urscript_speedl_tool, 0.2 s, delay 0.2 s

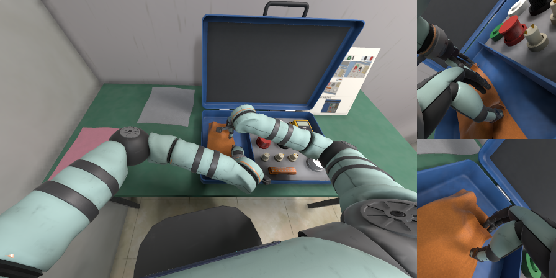R 112 518 365, 0 100 -9, 0 9 100, 42, tips 13 12 105, 18 67 105, 3 66 105. L 123 517 227, 0 99 10, -6 10 -99, 42, tips 13 -12 105, 18 -67 106, 4 -67 105. Base. Head -12 49. Camera 1324, 3 85 53, 100 -3 0

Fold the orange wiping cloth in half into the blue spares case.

speedl(in_tool([0.001, -0.001, 0.008, 0.00, 0.00, 0.00]), a=5) # right
rq_move(121) # right
set_thumb([0.000, 0.000, 0.000]) # right
set_index([0.000, 0.000, 0.000]) # right
set_middle([0.000, 0.000, 0.000]) # right
speedl(in_tool([0.001, -0.001, 0.007, 0.00, 0.00, 0.00]), a=5) # left
rq_move(121) # left
set_thumb([0.000, 0.000, 0.000]) # left
set_index([0.000, 0.000, 0.000]) # left
set_middle([0.000, 0.000, 0.000]) # left
set_base([0.000, 0.000, 0.00])
set_head([0.00, 0.00])
